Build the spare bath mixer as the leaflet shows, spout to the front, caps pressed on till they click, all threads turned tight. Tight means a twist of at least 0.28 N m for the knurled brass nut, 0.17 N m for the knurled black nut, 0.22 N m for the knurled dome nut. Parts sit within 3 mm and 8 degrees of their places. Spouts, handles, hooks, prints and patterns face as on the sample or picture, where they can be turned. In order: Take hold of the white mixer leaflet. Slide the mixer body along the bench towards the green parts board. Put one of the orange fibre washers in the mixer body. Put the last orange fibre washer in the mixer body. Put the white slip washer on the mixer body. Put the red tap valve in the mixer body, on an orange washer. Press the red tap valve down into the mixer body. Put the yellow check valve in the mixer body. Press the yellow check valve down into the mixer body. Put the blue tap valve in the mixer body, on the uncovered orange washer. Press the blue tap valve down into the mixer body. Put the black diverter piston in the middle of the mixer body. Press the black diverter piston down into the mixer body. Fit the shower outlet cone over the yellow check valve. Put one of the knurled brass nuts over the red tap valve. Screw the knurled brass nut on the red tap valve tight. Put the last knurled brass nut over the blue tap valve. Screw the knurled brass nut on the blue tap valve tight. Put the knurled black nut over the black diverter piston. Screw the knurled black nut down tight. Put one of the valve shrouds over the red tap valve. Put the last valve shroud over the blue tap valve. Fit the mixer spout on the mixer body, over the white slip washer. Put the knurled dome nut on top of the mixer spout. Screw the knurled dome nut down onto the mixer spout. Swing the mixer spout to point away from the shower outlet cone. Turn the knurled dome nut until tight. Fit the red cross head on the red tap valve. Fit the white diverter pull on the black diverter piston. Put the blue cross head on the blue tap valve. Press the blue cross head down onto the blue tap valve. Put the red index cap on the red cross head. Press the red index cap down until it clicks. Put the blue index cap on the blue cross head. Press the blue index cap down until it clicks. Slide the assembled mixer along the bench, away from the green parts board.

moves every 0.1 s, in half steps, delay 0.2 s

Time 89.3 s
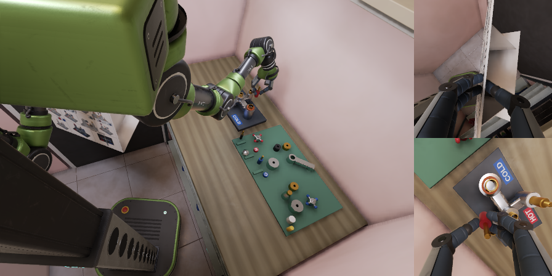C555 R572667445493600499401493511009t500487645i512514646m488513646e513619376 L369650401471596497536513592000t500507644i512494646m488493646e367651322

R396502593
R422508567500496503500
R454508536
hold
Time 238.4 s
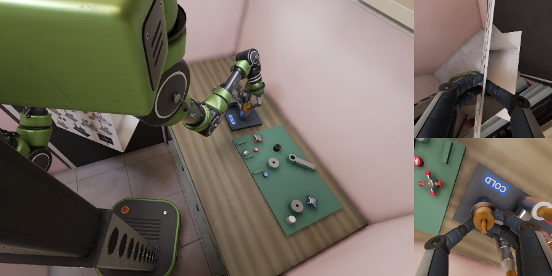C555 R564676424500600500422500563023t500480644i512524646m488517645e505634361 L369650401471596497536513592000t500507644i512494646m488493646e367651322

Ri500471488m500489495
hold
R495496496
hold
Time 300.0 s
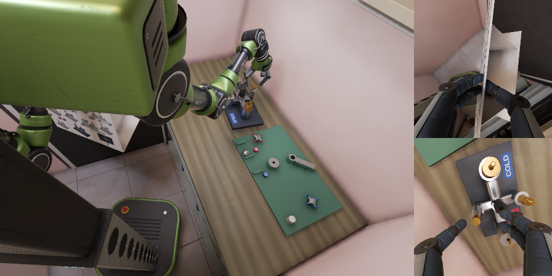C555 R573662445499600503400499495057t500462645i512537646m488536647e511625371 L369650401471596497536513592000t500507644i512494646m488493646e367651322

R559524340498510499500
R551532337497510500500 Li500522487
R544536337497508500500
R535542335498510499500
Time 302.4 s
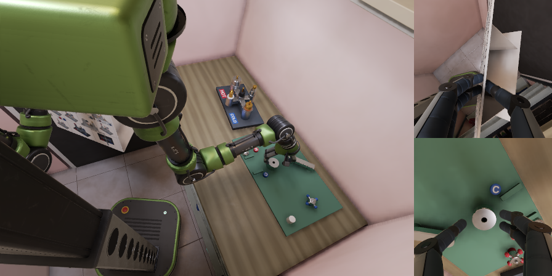C555 R591689353500600500401500515057t500462645i512537646m488536647e495649323 L369650401471596497536513592000t500507644i512494646m488493646e367651322

R498524499
R498516499
hold
hold
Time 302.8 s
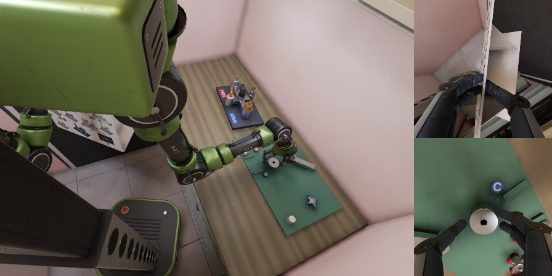C555 R591695355500600500401500515057t500462645i512537646m488536647e495649323 L369650401471596497536513592000t500507644i512494646m488493646e367651322

Rt500504500i500496500m500496500
Rt500505500i500495500m500495500
Rt500505500i500495500m500495500
Rt500505500i500495500m500495500
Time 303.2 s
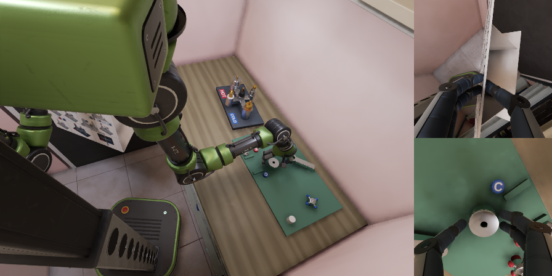C555 R591696355500600500401500515056t500463645i512536646m488536647e495649323 L369650401471596497536513592000t500507644i512494646m488493646e367651322

Rt500505500i500495500m500495500
Rt500504500i500495500m500495500
Rt500501500i500499500m500499500
Rt500505499i500497499m500496499
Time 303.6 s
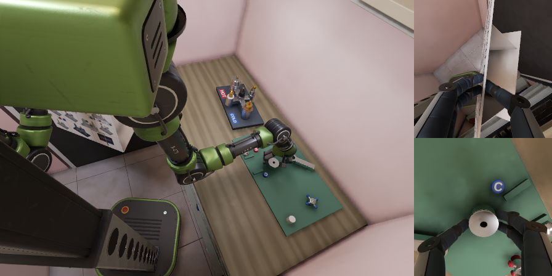C555 R591696355500600500401500515044t500469645i512531647m488530647e495649323 L369650401471596497536513592000t500507644i512494646m488493646e367651322

Rt500510497i500493498m500493498
Rt500514497i500490498m500490498
Rt500512497
Rt500512497i500490498m500490498
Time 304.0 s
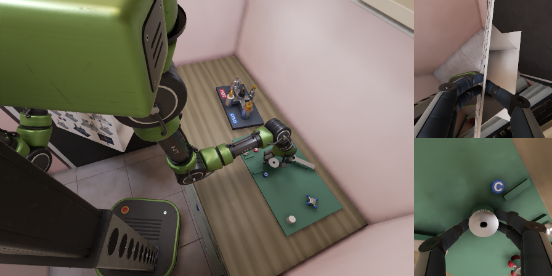C555 R591696355500600500401500515041t500471645i512529646m488529646e495649323 L369650401471596497536513592000t500507644i512494646m488493646e367651322

Ri500489498
hold
hold
R498470499
R498444506500502500500
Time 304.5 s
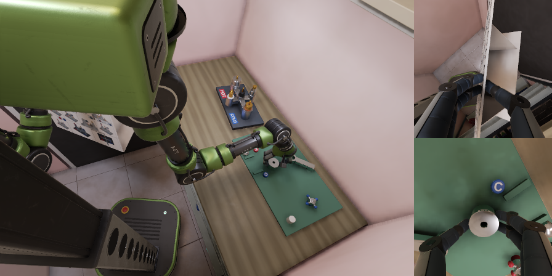C555 R591696355500600500401500515041t500471645i512529646m488529647e495649323 L369650401471596497536513592000t500507644i512494646m488493646e367651322

R495422534500504500500
R493418564498506499500
R489420591498506499500
R486424605497508500500
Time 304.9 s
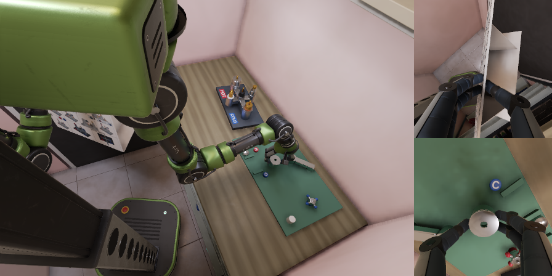C555 R591689356500600500401500516041t500471645i512529646m488529647e496649324 L369650401471596497536513592000t500507644i512494646m488493646e367651322

R479430611499508502500
R474434615499508502500
R468438613500508500500
R464440615500508500500
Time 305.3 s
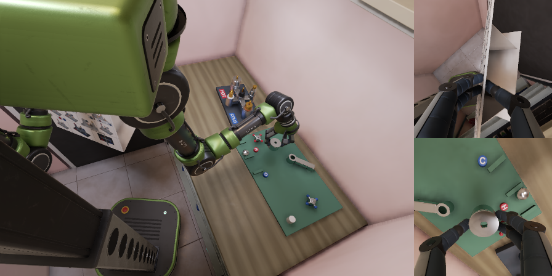C555 R589676372500600499402500520041t500471645i512529646m488529647e502646332 L369650401471596497536513592000t500507644i512494646m488493646e367651322

R459446616500508500500
R454450615500508500500
R447456615500508500500
R443458614500508500500
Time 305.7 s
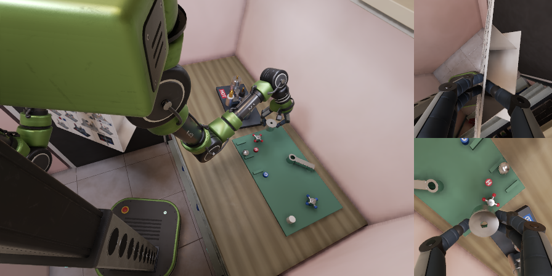C555 R584667392500600498403500525041t500471645i512529646m488529647e507642342 L369650401471596498536513592000t500507644i512494646m488493646e367651322

R438464613500508500500
R436472606500508500500
R441488588500508500500
R453502565
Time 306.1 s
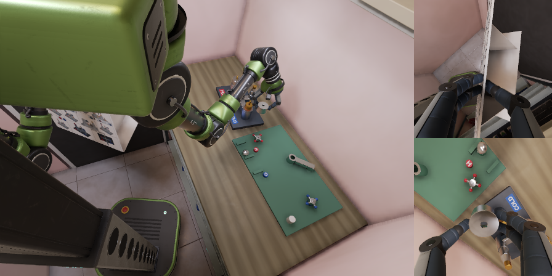C555 R575660411500600498404501530041t500471645i512529646m488528647e508637354 L369650401471596497536513592000t500507644i512494646m488493646e367651322

R470506538
hold
R496500502502500501500
R500498497
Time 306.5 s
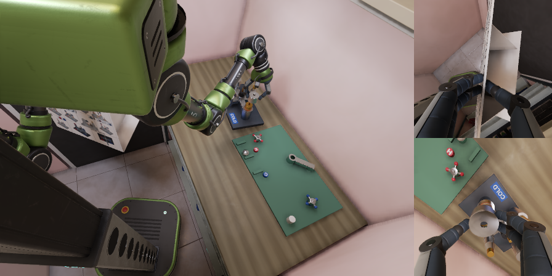C555 R566660424500600497406501533041t500471645i512529646m488528647e506633362 L369650401471596497536513592000t500507644i512494646m488493646e367651322

R500498497
hold
hold
hold
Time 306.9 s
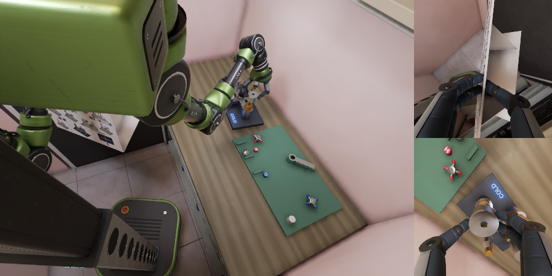C555 R566660425499600498406500533041t500471645i512529646m488528647e506633362 L369650401471596497536513592000t500507644i512494646m488493646e367651322

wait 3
R498506496
R496516495503500500500
R496530495
R496538495
R497540498
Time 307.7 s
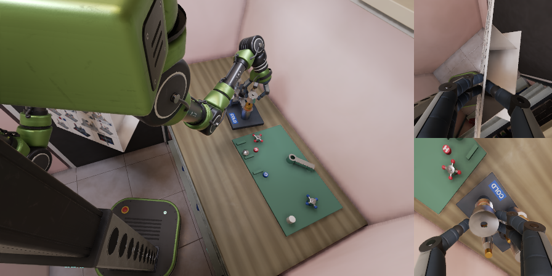C555 R566662425499600499406500533041t500471645i512529646m488528647e506633362 L369650401471596497536513592000t500507644i512494646m488493646e367651322

R497538498
R497534498
R500530497
R500526497
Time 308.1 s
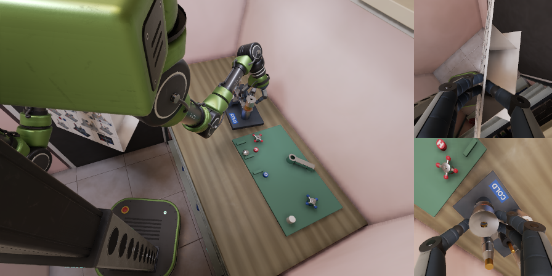C555 R566669424499600499406500533041t500471645i512529646m488528647e505635360 L369650401471596497536513592000t500507644i512494646m488493646e367651322

R500526497
R498526499
R498522499
R497514498
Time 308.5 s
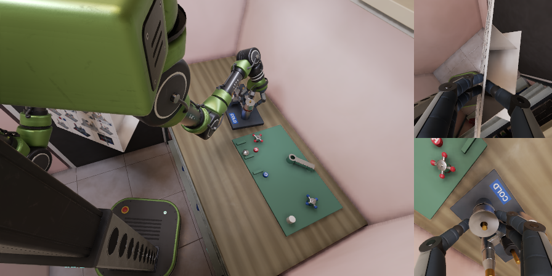C555 R566674424499600499406500533041t500471645i512529646m488528647e504636359 L369650401471596497536513592000t500507644i512494646m488493646e367651322

hold
R498504496
hold
hold
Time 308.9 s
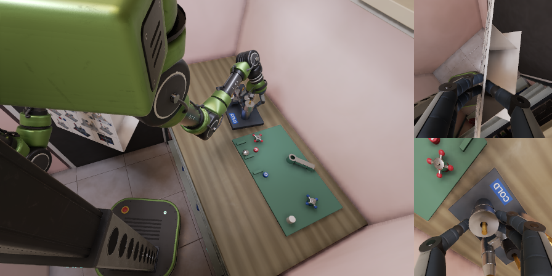C555 R566676425499600499406500533041t500471645i512529646m488528646e504636359 L369650401471596498536513592000t500507644i512494646m488493646e367651322

R500500497t500506499i500495499m500495499
R498498496t500499500i500499500m500500501
Rt500499500i500501500m500502500
Rt500498500i500503500m500503500
Rt500497500i500504500m500504500
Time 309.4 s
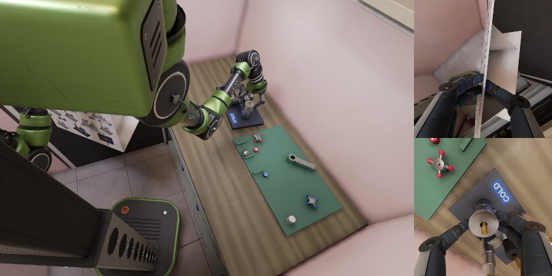C555 R566676425499600499406500533043t500470645i512530646m488529647e504636359 L369650401471596497536513592000t500507644i512494646m488493646e367651322

Rt500495500i500505500m500505500
hold
Ri500502500
hold
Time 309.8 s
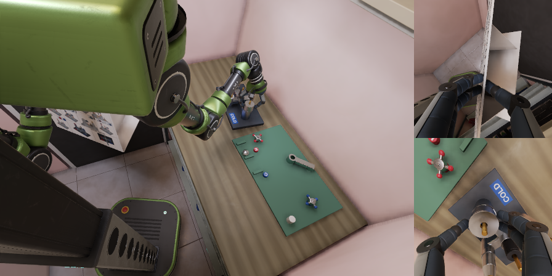C555 R566676424499600499406500533050t500467645i512533646m488533647e504636358 L369650401471596497536513592000t500507644i512494646m488493646e367651322

R498492499
R498468499
R505442494500504500500t500504501i500496500m500496500
R529424477500518500500t500503500i500498500m500497500
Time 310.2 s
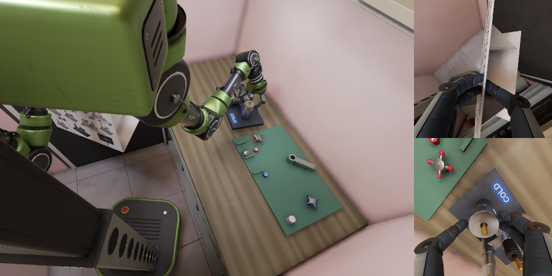C555 R566676424499600499406500533054t500464645i512535646m488535647e504636358 L369650401471596497536513592000t500507644i512494646m488493646e367651322

R559424452500536500500t500502500i500497500m500497500
R588452426500554500500t500504499i500497499m500497499
R605486406500566500500t500509499i500493499m500493499
R611516390500574500500t500502500i500499500m500498500
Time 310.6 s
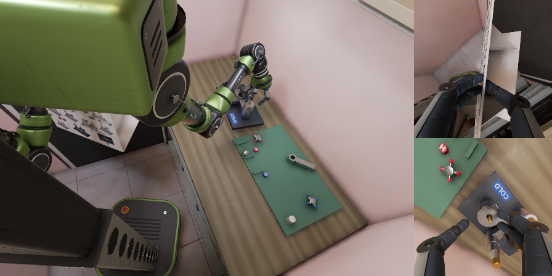C555 R571664420499600499410500544048t500467645i512533646m488532647e510633360 L369650401471596497536513592000t500507644i512494646m488493646e367651322

R611532383500576500500t500497501m500501501
R606540377498578499500
R600546372498576499500m500502500
R592552369500574497500
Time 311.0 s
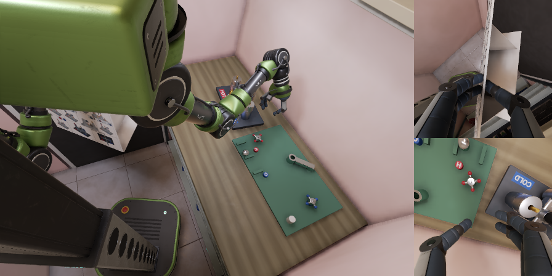C555 R590667403499600500436499576043t500470645i512530646m488530647e520630356 L369650401471596497536513592000t500507644i512494646m488493646e367651322

R583558368500574497500
R576562367500572497500
R566564370498568499500
R551558391498556499500
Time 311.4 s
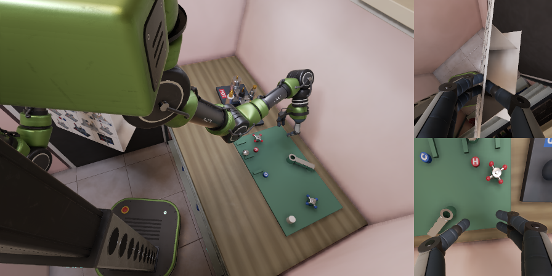C555 R606676382499600500474499596046t500468646i512531646m488531647e531626349 L369650401471596497536513592000t500507644i512494646m488493646e367651322

R536548415498542499500
R522536449501526498500
R508528471
R501516488
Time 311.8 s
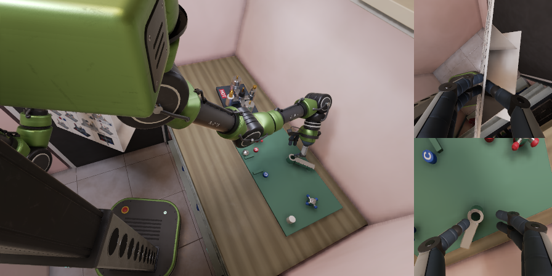C555 R615686364500600500505500600046t500468646i512531646m488531647e538622344 L369650401471596498536513592000t500507644i512494646m488493646e367651322

hold
hold
hold
R497514498498500499500
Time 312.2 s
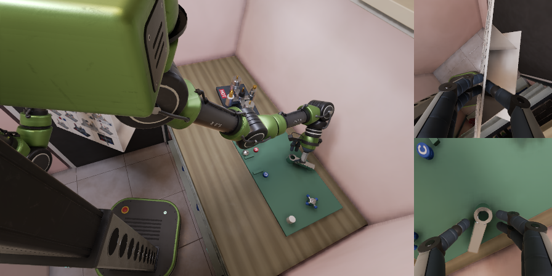C555 R615689362500600500509500600046t500468646i512531646m488531647e539622344 L369650401471596497536513592000t500507644i512494646m488493646e367651322

R494530498
R494540498
R497538498500500500500
R497524498
